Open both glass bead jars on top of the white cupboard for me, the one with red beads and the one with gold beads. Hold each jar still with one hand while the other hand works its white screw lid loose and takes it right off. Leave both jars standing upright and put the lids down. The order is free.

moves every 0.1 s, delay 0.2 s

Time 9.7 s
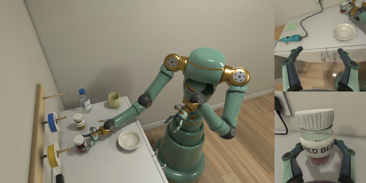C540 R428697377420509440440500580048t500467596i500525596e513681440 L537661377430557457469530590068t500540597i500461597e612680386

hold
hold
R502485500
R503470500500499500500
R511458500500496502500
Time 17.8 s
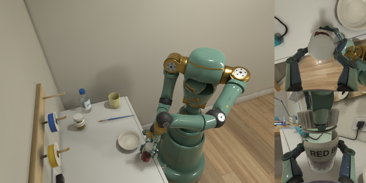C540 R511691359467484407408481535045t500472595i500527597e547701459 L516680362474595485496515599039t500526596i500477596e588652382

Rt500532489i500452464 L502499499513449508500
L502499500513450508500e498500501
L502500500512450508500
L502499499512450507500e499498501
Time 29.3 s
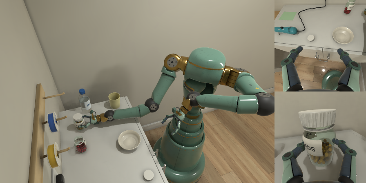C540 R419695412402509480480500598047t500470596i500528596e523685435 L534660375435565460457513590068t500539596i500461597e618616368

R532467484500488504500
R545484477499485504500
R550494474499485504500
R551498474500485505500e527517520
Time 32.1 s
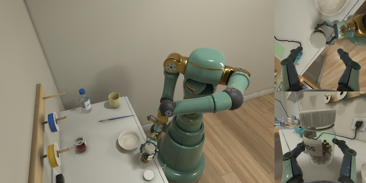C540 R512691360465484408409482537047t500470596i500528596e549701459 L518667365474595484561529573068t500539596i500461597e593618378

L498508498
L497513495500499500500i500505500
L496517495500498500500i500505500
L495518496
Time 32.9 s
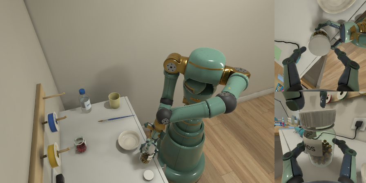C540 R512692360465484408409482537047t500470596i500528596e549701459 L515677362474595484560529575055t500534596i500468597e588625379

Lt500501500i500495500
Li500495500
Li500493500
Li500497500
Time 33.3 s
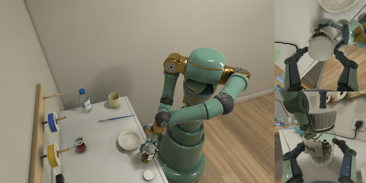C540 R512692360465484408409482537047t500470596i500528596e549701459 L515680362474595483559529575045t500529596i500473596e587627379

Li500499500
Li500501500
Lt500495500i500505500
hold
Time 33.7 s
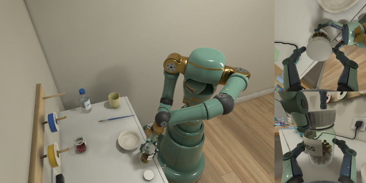C540 R512691360465484408409482537047t500470596i500528596e549701459 L515680362474595483559529575054t500532596i500467597e587627379

Lt500496500i500505500
Li500505500
Li500501500
Lt500499500
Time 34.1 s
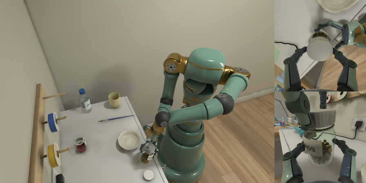C540 R512691360465484408409482537047t500470596i500528596e549701459 L515680362474595483559529575046t500528597i500471597e587627379

Lt500487498i500519497
Lt500474492i500537485
Lt500465483i500547470
hold
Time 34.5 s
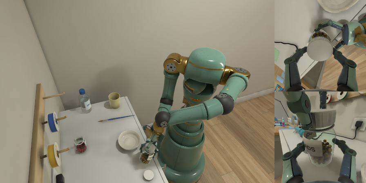C540 R512692360465484408409482537047t500470596i500528596e549701459 L515680362474595483559529575042t500526596i500473597e587627379

Lt500465481i500546468
Lt500466482
hold
hold
L501498501501494501500
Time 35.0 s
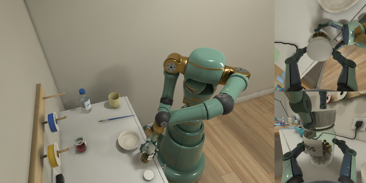C540 R512691360465484408409482537047t500470596i500528596e549701459 L515680362474595483560529575040t500524596i500473596e587627379

L501498501503487502500
L502499500505482503500
L502499500506477505500
Rt500535486i500451468 L502498501508470506500
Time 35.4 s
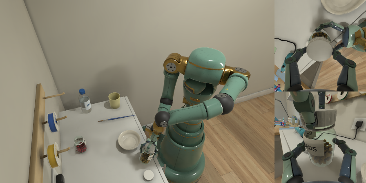C540 R512691360466484407409482537047t500471595i500529597e549701459 L515680362475595483549528582040t500524596i500474596e587627380

L501498501510464506500
Rt500533488i500450467 L501499501511457507500
L501499501512452508500
Rt500533487i500450466 L502498501513451509500
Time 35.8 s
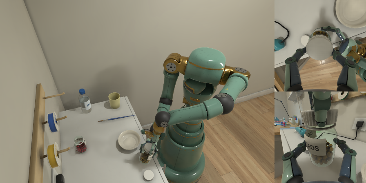C540 R512691360467484407409482536047t500473595i500531598e548701460 L515680362475595484504518598039t500523595i500474597e587626380

L502498501513452509500t500473489i500542477e498495501
L502499500512452508500t500481494i500533487
R500499501500501500500 L502499500512451508500t500484497i500528491
L502499500513451508500t500480495i500532488
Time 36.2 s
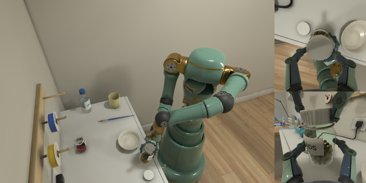C540 R512691360466484408409482537047t500471595i500529597e549701459 L515679362474595484436496577039t500524595i500474597e587625380

Rt500536486i500452468 L502498501513452509500t500475492i500535484
L502499501513452508500t500470488i500537480
L502499501513452508500t500467485i500540476
L502499501512452508500t500464482i500542472
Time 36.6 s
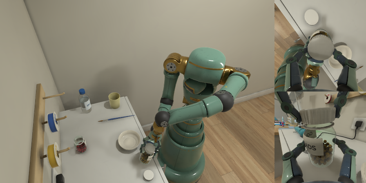C540 R512692360465484408409482538047t500471595i500529597e549701459 L515679362474595484405478522040t500526596i500476597e587624381

L502499501512451508500t500463481i500543470
L502498500513451508500
Ri500454470 L503498500513452509500t500464482
L503499501513452509500
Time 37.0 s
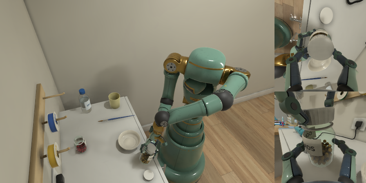C540 R512692360465484408409481538047t500470596i500528596e549701459 L515679362475595484419470449039t500526596i500476596e586623381

L503499501513452508500
L502499501513452508500e495496504
L502499501513452508500
L502499501513452508500e500502500
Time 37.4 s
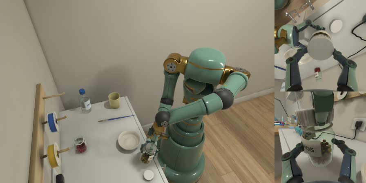C540 R512692360465484408409481538047t500469595i500527596e549701459 L515679362474595484488480403039t500525596i500476596e586621382

L503499501513452508500
L503499501513452508500
L502499502513452509500
L502499502513452509500
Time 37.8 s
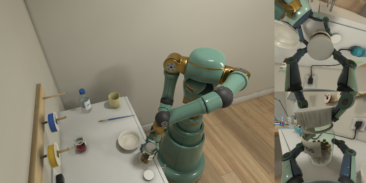C540 R512692360465484408409481538047t500469595i500527596e549701459 L515679362474595484558502418039t500525596i500475596e585620382

L502498501512455508500
L502495502508472505500t500471489i500539479
L503492502t500478494i500530488
L503494502t500482496i500525492
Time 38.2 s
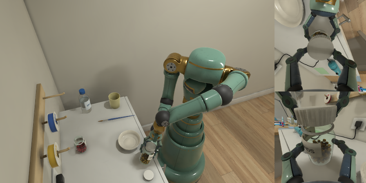C540 R511692360465484408409482538047t500469595i500527596e549701459 L515679362474595483594521474039t500525596i500475596e585618384

hold
hold
hold
hold
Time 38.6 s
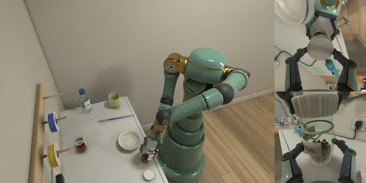C540 R511691360465484408409482538047t500469595i500527596e549701459 L515677362474595484595522477040t500526596i500475596e585616384

hold
hold
L504492502
R501497501 L506484503
R501487501 L507478505499501500500
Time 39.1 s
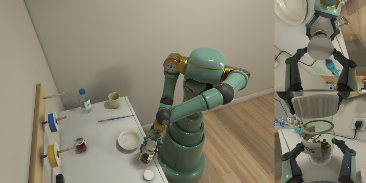C540 R511691360465484408409482538047t500469595i500527596e549701459 L515677362474595484595522477040t500526596i500475596e585616384

R499476502 L508472505498504500500
R487469508500503499500 L507462505496511500500
R473469516501508497500 L504458504494517499500
R462480523502511495500 L491483498493520499500
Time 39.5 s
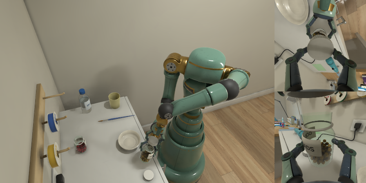C540 R511686361465484408409482538047t500469595i500527596e551701458 L518668364474595483594522474040t500526596i500475596e589609384

R456492527502513494500t500539485i500455471 L480515492492521499500
R453498527502514494500e497499493 L484539493491520499500
R453498527502515494500 L494550498491520499500
R454498528501515494500 L501553501491520499500
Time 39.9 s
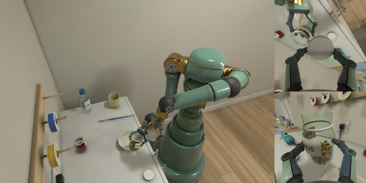C540 R495678370450489414415487551047t500469595i500527596e553700455 L514662363470593481583516446040t500526596i500475596e588610384

R455499528501514494500 L503553501491519498500e498535492
R454499527501514495500 L502547501493517498500e500539493
R453498527501515495500 L501540501494514499500e498534497
R454498527502515494500 L502532501496508500500e498528499
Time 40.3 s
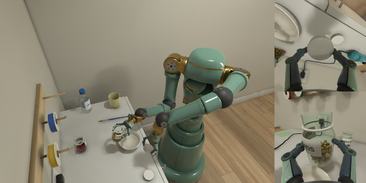C540 R474678382432496427427493568047t500469595i500527596e550699451 L512685362466592479563505422040t500526596i500475596e585623382

R454498527502514494500 L502525501e498524501
R454498527501514495500 L500519499e496521504
R454498527501515495500 L497515499e494519507
R454498527501515495500 L497510498e494516507
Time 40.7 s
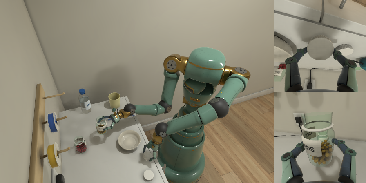C540 R455678392419503441441496581047t500469595i500527596e542696443 L512699362464591478552500414040t500526596i500475596e585635381

R455499527501515496500 L498506498
R457507525501515496500
R462517522501514495500 L501500501
R477527514500510497500 Lt500477493i500530488
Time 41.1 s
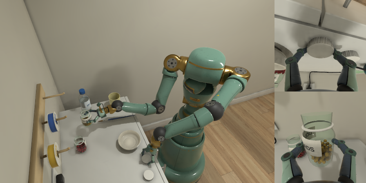C540 R434678405409511461460499592047t500469595i500527596e531689436 L510705361464591478552500415040t500526596i500475596e583641383

R492532506500506498500 Lt500474491i500534484
R499528502500503499500 Lt500471489i500538480
R501520500 Lt500468486i500541476
R502512501 Lt500466483i500543471
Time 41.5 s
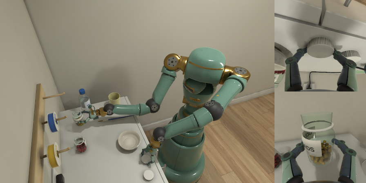C540 R419690413404517478478500598047t500469595i500527596e523684433 L510705360464591478552500415040t500526596i500475596e583641383

R502506501 Lt500465482i500544469
hold
Lt500466483
hold
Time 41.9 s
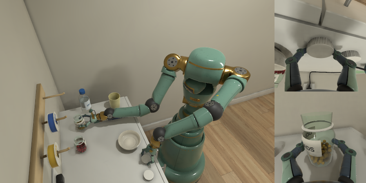C540 R419697413404517479479500598047t500469595i500527596e523685435 L510705360464591478552500415038t500524596i500475596e583641383

hold
hold
Rt500533490i500460479 L502500501499501500500t500471488i500540478
Rt500513499i500482497 L502500501499502499500t500488498i500518496
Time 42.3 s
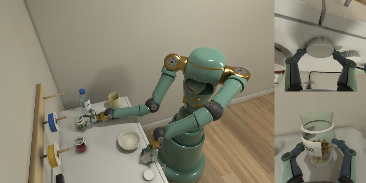C540 R419697413404517479479500598047t500469595i500527596e523685435 L510705360464591478552500415038t500524596i500475596e583641383

R501499500t500499500i500501500 L502500501499502499500t500501500i500499500
R502498501t500497500i500502500 L502498502499502500500t500503500i500497500
R504491502t500495500i500504500 L504490503499502500500t500504500i500495501
R507482502500500499500t500487500i500516500 L506478504498503500500t500512500i500488500
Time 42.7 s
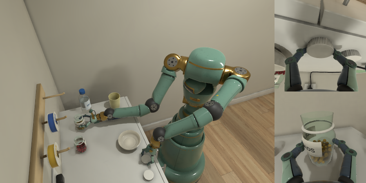C540 R419697413404517479479500598050t500469595i500529596e523685435 L510705360464591478550499413041t500526596i500474596e582641384

R512471502502500492500t500486500i500518500 L509465505491511503500
R515463503504500485500t500490501i500513500e506485476 L511456506483520505500t500507500i500493500
R516460504504500482500 L512452507480523506500i500498500
R516463505504501481500 L511453507479522505500
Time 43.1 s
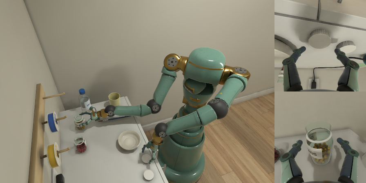C540 R422690413405522479479500598074t500457596i500541597e526684431 L511697362460588475542494410061t500536596i500465597e586632380

R516469504504500483500t500501500 L510460506481519504500
R514476504503500487500 L508469505484514503500
R510484502502500491500 L505479504489509502500
R507490501501500495500 L503487502494506501500
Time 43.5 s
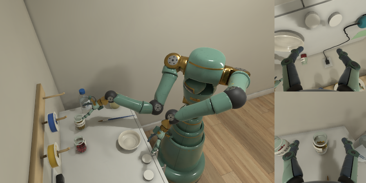C540 R429675415414548482479500598083t500453597i500547597e526674421 L515677364444576466513467406064t500538596i500462597e595614377

R504494501 L502493501497503500500
R502497501500500499500 L502498501
hold
hold
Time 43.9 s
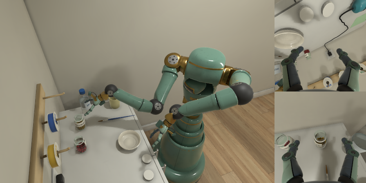C540 R432671415419556483479500598082t500454596i500547597e525670418 L516670365439571463504457410064t500538596i500462597e598610377

hold
hold
hold
hold
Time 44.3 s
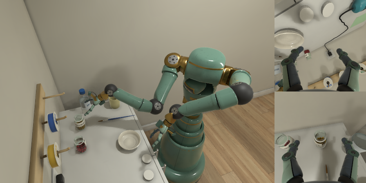C540 R432671415419556483479500598082t500454596i500547597e525670418 L516671365440571463504457410064t500538596i500462597e598610377

hold
hold
hold
hold
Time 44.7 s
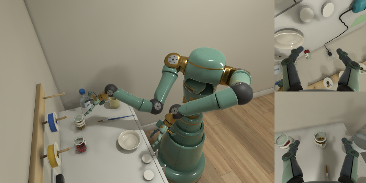C540 R432671415419556483479500598082t500454596i500547597e525670418 L516671365440571463504457410064t500538596i500462597e598610377

done
